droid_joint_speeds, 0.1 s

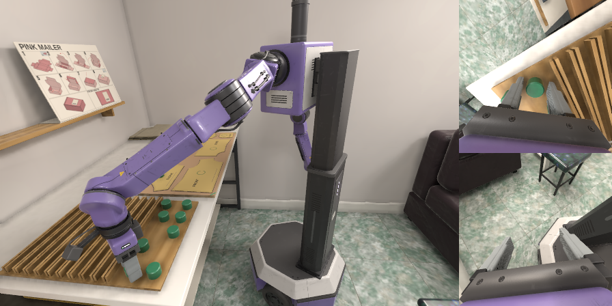R joints 18 6 -5 36 43 -32 -34, -78 -293 466, -65 14 -75, -1 98 19, 94. L joints 109 111 42 51 -54 -74 -140, 120 800 825, 0 0 -100, 98 -17 0, 48. Torso joints 814. Base. Camera -329 927 1286, 58 -70 -41, -79 -62 -7

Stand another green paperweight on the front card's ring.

[0.01, 0.00, 0.00, 0.01, 0.00, 0.00, 0.00, 0.00, 0.04, -0.02, -0.05, -0.05, 0.03, -0.01, -0.02, 0.92, 0.000, 0.000, 0.000, 0.00]
